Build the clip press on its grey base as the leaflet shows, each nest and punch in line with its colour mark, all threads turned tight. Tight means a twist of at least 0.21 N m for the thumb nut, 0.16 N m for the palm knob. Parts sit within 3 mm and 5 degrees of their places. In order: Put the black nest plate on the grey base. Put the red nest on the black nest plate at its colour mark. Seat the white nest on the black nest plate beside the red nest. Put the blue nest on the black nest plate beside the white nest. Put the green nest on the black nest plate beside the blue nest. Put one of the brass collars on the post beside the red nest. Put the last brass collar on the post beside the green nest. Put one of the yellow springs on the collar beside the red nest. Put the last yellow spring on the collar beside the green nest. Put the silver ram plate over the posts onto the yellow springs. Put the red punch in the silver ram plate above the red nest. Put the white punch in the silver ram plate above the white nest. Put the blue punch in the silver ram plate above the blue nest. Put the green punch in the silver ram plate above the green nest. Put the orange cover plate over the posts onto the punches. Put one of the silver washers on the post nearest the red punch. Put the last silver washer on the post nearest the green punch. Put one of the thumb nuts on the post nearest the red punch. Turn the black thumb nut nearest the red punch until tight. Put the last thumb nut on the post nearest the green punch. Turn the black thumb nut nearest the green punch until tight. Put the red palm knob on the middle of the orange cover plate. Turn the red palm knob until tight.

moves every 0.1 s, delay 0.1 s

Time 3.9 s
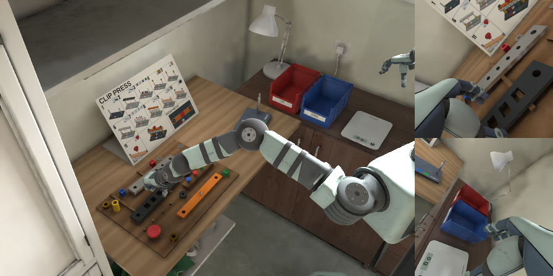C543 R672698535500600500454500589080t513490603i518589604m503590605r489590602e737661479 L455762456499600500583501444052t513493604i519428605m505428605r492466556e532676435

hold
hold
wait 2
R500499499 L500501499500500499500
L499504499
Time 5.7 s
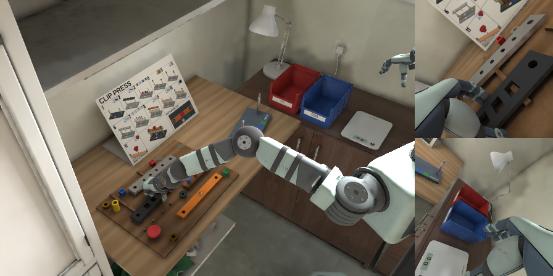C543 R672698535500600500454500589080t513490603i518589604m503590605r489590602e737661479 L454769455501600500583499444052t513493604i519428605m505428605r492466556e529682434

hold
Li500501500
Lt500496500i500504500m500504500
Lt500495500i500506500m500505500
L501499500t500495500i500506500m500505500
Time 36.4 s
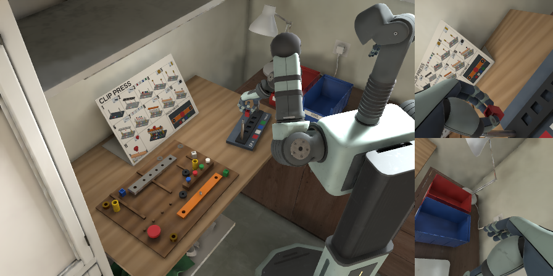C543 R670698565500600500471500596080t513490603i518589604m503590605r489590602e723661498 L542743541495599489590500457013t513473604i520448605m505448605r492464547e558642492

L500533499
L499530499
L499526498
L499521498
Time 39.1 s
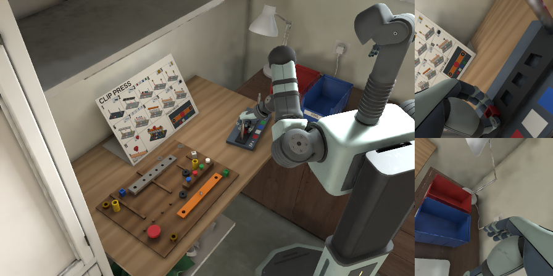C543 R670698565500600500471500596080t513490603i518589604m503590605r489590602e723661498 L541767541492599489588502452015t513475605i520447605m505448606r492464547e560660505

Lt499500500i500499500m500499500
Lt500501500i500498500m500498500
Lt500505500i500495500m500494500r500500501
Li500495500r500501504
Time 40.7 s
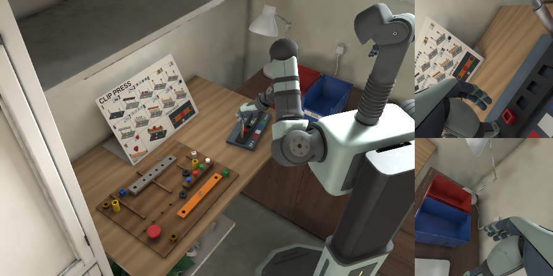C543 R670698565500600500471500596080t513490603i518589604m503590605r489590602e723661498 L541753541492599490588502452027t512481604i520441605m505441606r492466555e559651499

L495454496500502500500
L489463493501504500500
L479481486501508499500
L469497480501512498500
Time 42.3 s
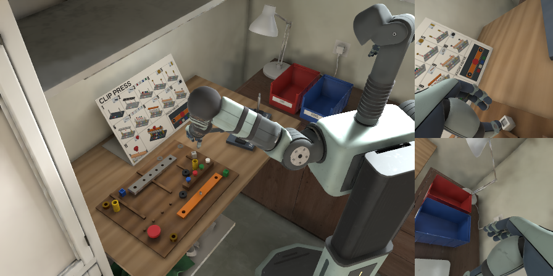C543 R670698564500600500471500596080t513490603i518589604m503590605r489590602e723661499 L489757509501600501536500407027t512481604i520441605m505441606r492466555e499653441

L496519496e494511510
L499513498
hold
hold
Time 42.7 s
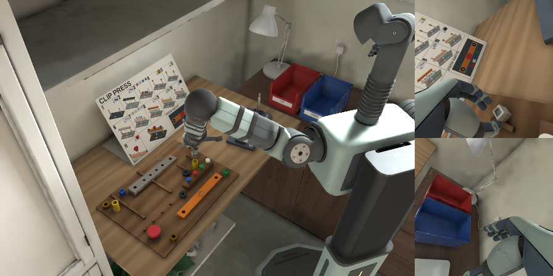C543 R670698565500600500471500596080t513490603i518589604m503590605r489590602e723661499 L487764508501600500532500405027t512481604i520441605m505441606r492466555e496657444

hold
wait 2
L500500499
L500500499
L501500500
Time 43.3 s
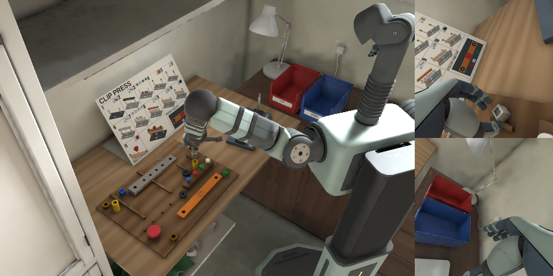C543 R670698565500600500471500596080t513490603i518589604m503590605r489590602e723661499 L487764508500600500532500405027t512481604i520441605m505441606r492466555e496658444

L501500500
hold
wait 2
L501501500
L502503501500501500500
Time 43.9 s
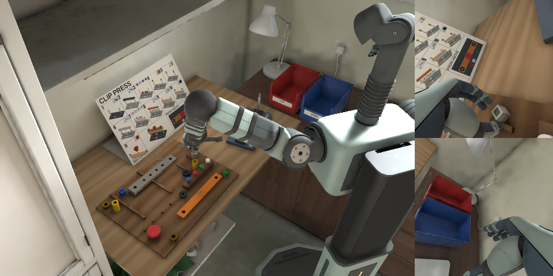C543 R670698565500600500471500596080t513490603i518589604m503590605r489590602e723661499 L487764508500600501533500405027t512481604i520441605m505441606r492466555e496658444

L502505502
L501505501499501499500
L500505500
L500505499
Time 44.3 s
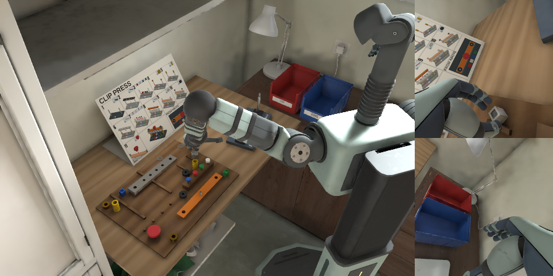C543 R670698565500600500471500596080t513490603i518589604m503590605r489590602e723661499 L487766509501600500531500405027t512481604i520441605m505441606r492466555e495659445

L501505499
L501505499
L500505499
hold
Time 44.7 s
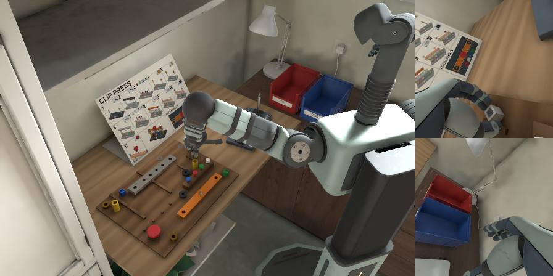C543 R670698565500600500471500596080t513490603i518589604m503590605r489590602e723661499 L487769509501600499531499405027t512481604i520441605m505441606r492466555e494662446

hold
Li500501500m500501500
Lt500497501i500504500m500505500
L501500499t500496501i500506500m500506500
Lt500495500i500506500m500506500
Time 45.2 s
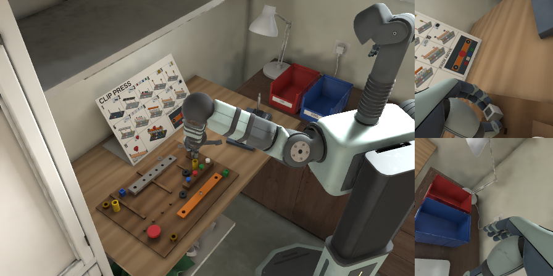C543 R670698565500600500471500596080t513490603i518589604m503590605r489590602e723661499 L487769509501600499531499405026t512480604i520442606m505442606r492466555e494662446

Lt500494500i500506500m500506500
Lt500494500i500506500m500506500
Lt500499499i500503499m500502499
Lt501493498i499503499m500503498
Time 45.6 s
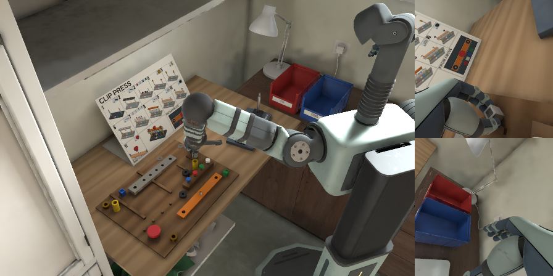C543 R670698565500600500471500596080t513490603i518589604m503590605r489590602e723661499 L487770509501600500531499405015t512476605i520448606m505448606r492466555e494662446

Lt501486496i499505498m500506497r500500498
Lt502482494i499507497m500507496
Lr500500497
Li498509497m499509496
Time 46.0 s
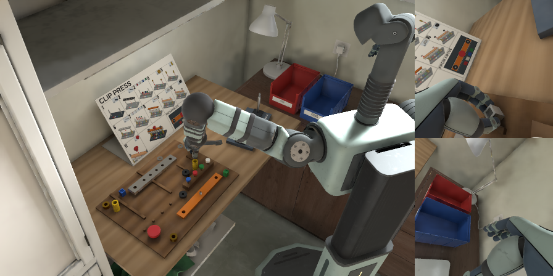C543 R670698565500600500471500596080t513490603i518589604m503590605r489590602e723661499 L487770509501600499531499405013t513475604i520449605m506449605r492466553e494662446

Lr500500498
Lr500500498
hold
Lr500500498
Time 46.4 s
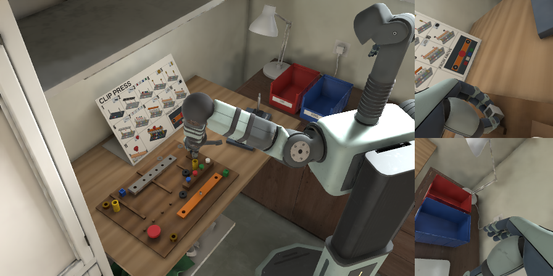C543 R670698565500600500471500596080t513490603i518589604m503590605r489590602e723661499 L487770509501600499531499405013t513475604i520449605m505449605r492466551e494662446

hold
Lm500508497r500499498
L501498499
hold
Lt501484495i499509497r500499499
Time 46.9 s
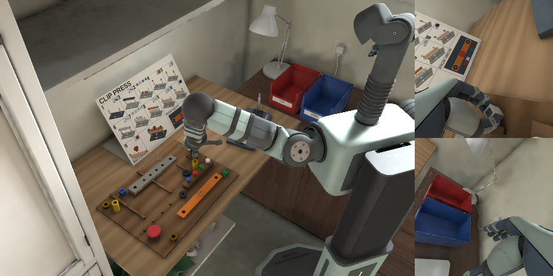C543 R670698565500600500471500596080t513490603i518589604m503590605r489590602e723661499 L487769509501600499531499405013t513475604i520449605m506449605r492465548e494662446

hold
hold
L500497499
L500493499
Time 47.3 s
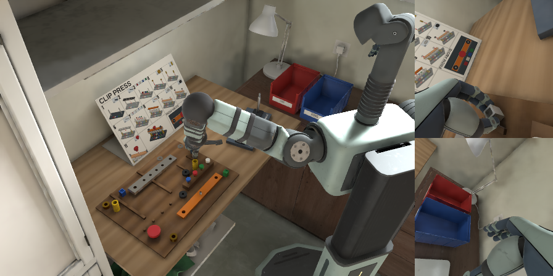C543 R670698565500600500471500596080t513490603i518589604m503590605r489590602e723661499 L487769509501600499531499405013t512475604i520449605m506449606r492464548e495662446

L500486499
L501479499
L505473502500499500500
L510469505500496500500
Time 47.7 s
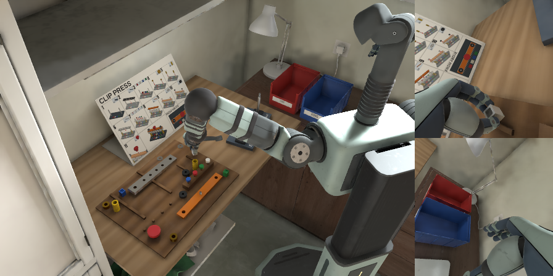C543 R670698565500600500471500596080t513490603i518589604m503590605r489590602e723661499 L487763509501600500531499405013t512475604i520449605m506449606r492464548e496658445

L518468511500493501500
L526470516501490501500
L534475522500487500500
L540479527500485500500
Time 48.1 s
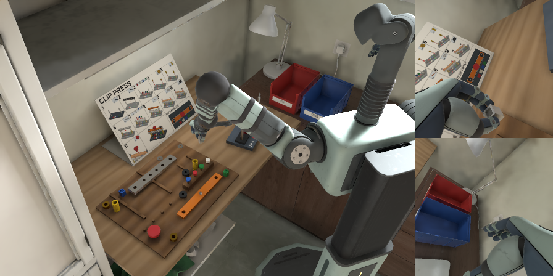C543 R670698565500600500471500596080t513490603i518589604m503590605r489590602e723661499 L498749516501600500545500411013t512475604i520449605m506449606r492464548e507644451

L544482530500484500500
L545483530501483500500e549482548
L545483529501482499500
L545483529501482499500
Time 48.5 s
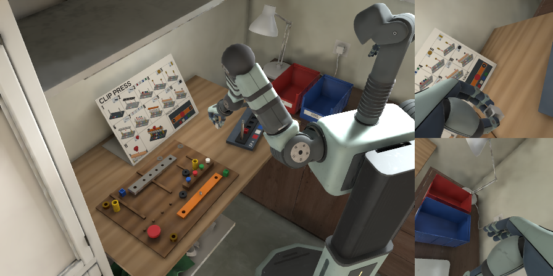C543 R670698565500600500471500596080t513490603i518589604m503590605r489590602e723661499 L516742529500600500565500424013t512475604i520449605m506449606r492464548e528636471

L543483528500482500500
L543484528500483500500
L542485528501483500500
L538490525501484500500
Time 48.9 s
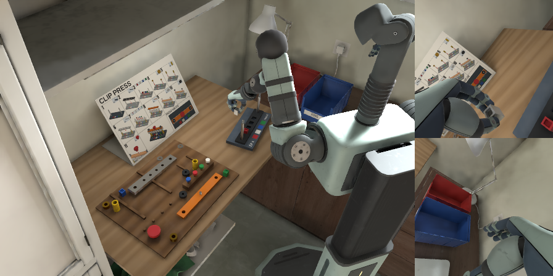C543 R670698565500600500471500596080t513490603i518589604m503590605r489590602e723661498 L534735541500600500582500442013t512475604i520449605m506449606r492464548e550634482

L530498520500487500500
L522507514500491499500
L513517509500495499500
L506525504500497500500
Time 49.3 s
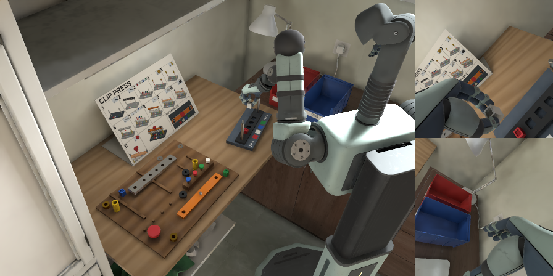C543 R670698565500600500471500596080t513490603i518589604m503590605r489590602e723661499 L545738548500600500589500455013t512475604i520449605m506449606r492464548e560640490

L501530501t503484495m499509496r500499499
L500533499501500500500
L500533499
L499531499
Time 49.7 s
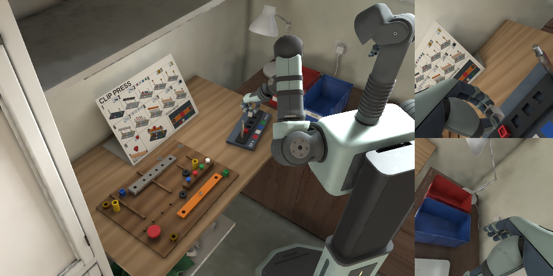C543 R670698565500600500471500596080t513490603i518589604m503590605r489590602e723661498 L545751548500600500590500456013t513475604i520449605m505449605r492463547e562648498

L499527499
L499523498
L499515498
L500510498
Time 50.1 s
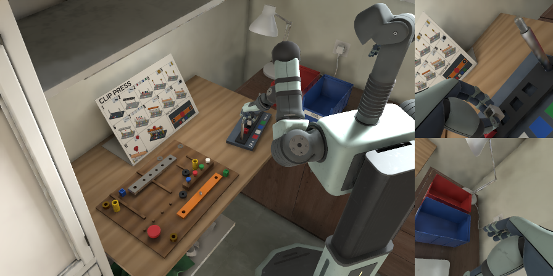C543 R670698565500600500471500596080t513490603i518589604m503590605r489590602e723661498 L545761548500600500590500456013t513475604i520449605m505450605r492463547e562655502

hold
hold
L499499499
hold
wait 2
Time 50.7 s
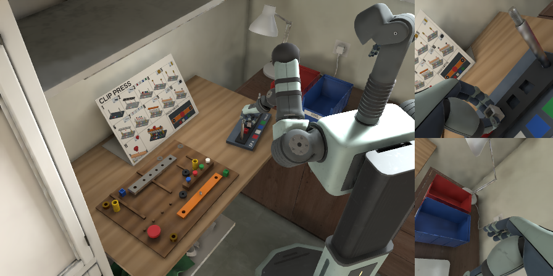C543 R670698565500600500471500596080t513490603i518589604m503590605r489590602e723661498 L545762548500600500590500456013t513475604i520449605m505450605r492463547e562656503

hold
L498500498
Lt501484495m500508497
L499499499
hold
L500499499
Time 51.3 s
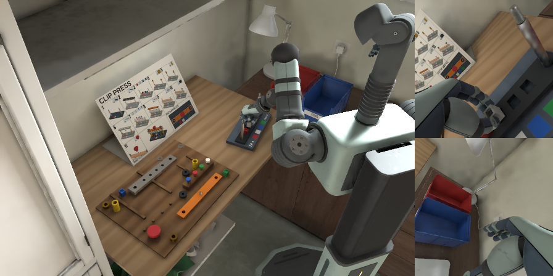C543 R670698565500600500471500596080t513490603i518589604m503590605r489590602e723661498 L545762548500600500590500456013t513475604i520449605m506449606r492463547e562656503

L499501499
L498503499500502500500
L498504499
L499504498
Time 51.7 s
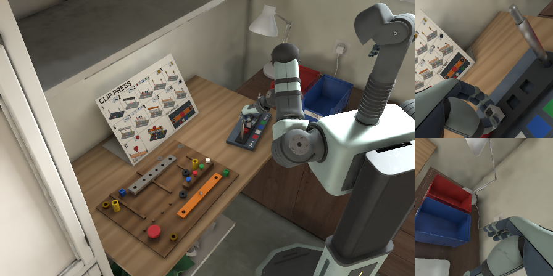C543 R670698565500600500471500596080t513490603i518589604m503590605r489590602e723661498 L545763548500600500589500455013t513475604i520449605m506449606r492463547e562657503

L500504499
L500504499
L499505499
L499506498e494507504
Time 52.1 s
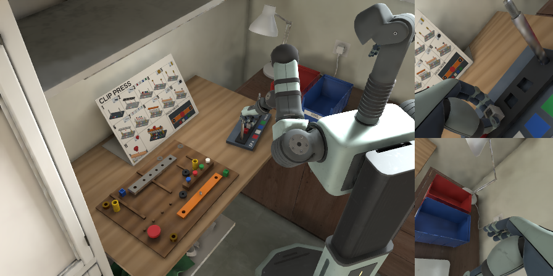C543 R670698565500600500471500596080t513490603i518589604m503590605r489590602e723661498 L545765549499600500589501454013t512475604i520449605m506449606r492463547e562658504

L500499499t501492498i499504499m499504498e500500500
L500498500t501500500i500499500m500501500
Lt500501500m500499500
Li500499500
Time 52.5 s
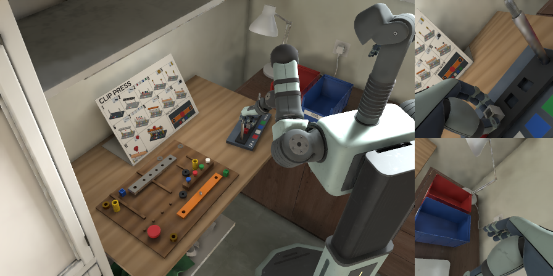C543 R670698565500600500471500596080t513490603i518589604m503590605r489590602e723661499 L544765549500600500589500454014t512476604i520449606m505449606r492463547e562658504

Lt500500499i500499500m500499500
Lt500501500i500499500m500499500
Lt500505500i500495500m500495500
Lt500506500i500493500m500492499r500501504
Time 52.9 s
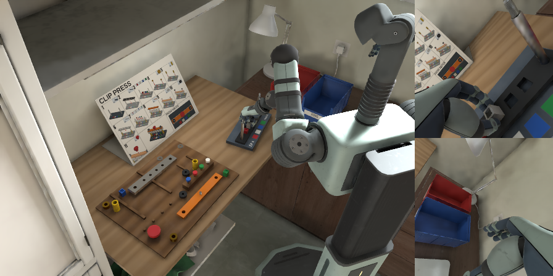C543 R670698565500600500471500596080t513490603i518589604m503590605r489590602e723661498 L545765549500600500589500454017t512477604i520447606m506447606r492463547e562658504

Lt500504500i500495500m500494499
Lt501500500r500501504
Lr500501504
Lr500501504
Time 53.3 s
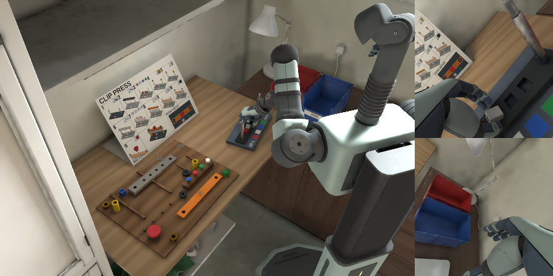C543 R670698565500600500471500596080t513490603i518589604m503590605r489590602e723661498 L545765549500600500589500454028t512481604i520441606m506440605r492465551e562658504

Lm499501500r500501504
hold
hold
L499500498503500499500
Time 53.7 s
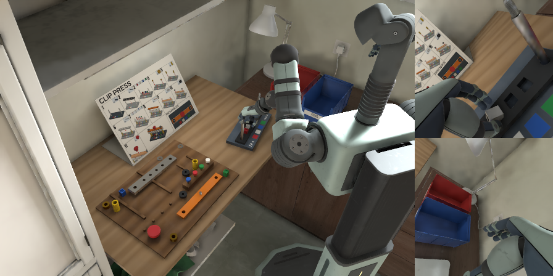C543 R670698565500600500471500596080t513490603i518589604m503590605r489590602e723661498 L545765549500600500589500454027t513481604i520441606m505441605r492466555e562658504

L499500496506500497500
L498501495510499495500
L497502494513499493500
L497503494513499493500
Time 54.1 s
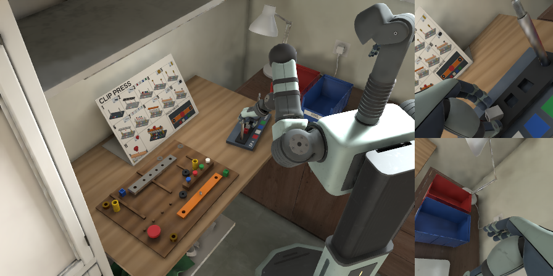C543 R670698565500600500471500596080t513490603i518589604m503590605r489590602e723661498 L544765548505599511589501455027t513481604i520441606m505441605r492466555e557657503

L497502494512499494500
L498501495508499496500
L499500497504500497500
L500500499
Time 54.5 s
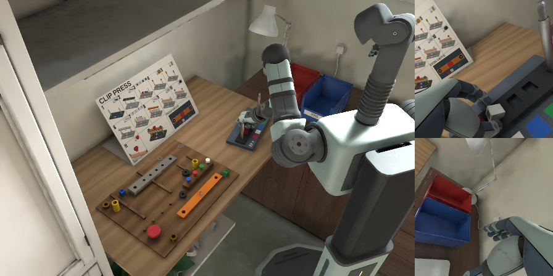C543 R670698565500600500471500596080t513490603i518589604m503590605r489590602e723661498 L544766547512596525590500457027t513481604i520441606m505441605r492466555e554657503

hold
Lt500497500i500504500m500503500
Lt500495500i500506500m500505500
Li500506500
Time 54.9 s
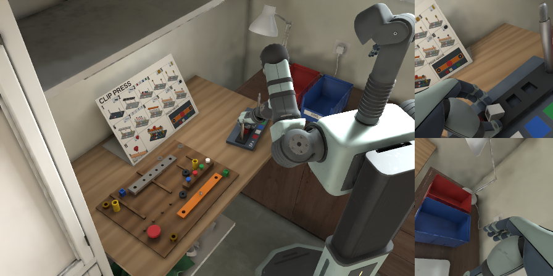C543 R670698565500600500471500596080t513490603i518589604m503590605r489590602e723661498 L544766547513596525590500456025t513480604i520442606m505442605r492466555e553657503

Lt500496500i500506500m500505500
Lt500496500i500506500m500505500
Lt500501500i500501499m500505500
Lt500497499i499503499m500501499
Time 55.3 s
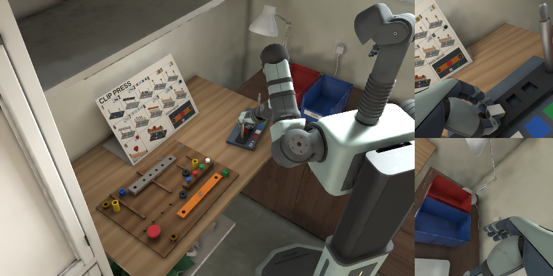C543 R670698565500600500471500596080t513490603i518589604m503590605r489590602e723661498 L544766547513596525590500456015t513476605i520448606m505447605r492466555e553657503

Lt500489497i499506498m500503498r500500499
Lt501482495i498509498m500506497r500500497
Lt502481494i498510497m500507497
Li498511496m500508497
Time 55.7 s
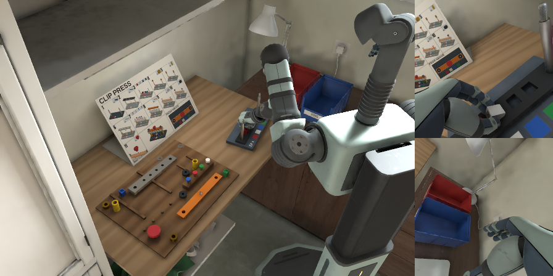C543 R670698565500600500471500596080t513490603i518589604m503590605r489590602e723661498 L544766547513596525590500456013t513475604i520449606m505448605r492466554e553657503

Lt502482494r500500498
Lr500500498
Lr500500498
hold
